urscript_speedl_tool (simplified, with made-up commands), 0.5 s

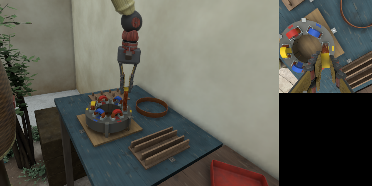R -28 309 703, 0 100 -1, 100 0 7, 17. Base. Camera 509, 4 42 91, 99 -10 0

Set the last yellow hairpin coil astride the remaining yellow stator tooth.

speedl(in_tool([-0.001, -0.001, 0.030, 0.00, 0.01, 0.00]), a=5)
rq_move(240)
set_base([0.000, 0.000, 0.000])
